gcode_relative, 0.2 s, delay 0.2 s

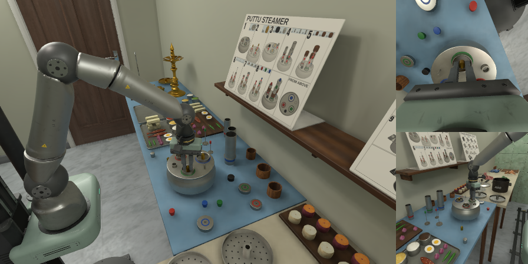R 498 -32 965, 0 0 -100, -87 50 0, 15. Base. Camera 320 -647 1510, 30 80 -52, 93 -37 -4

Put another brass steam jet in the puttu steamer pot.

G91 G1 X0.0 Y0.0 Z-0.3 A0.0 B0.0 C0.0 S29.7
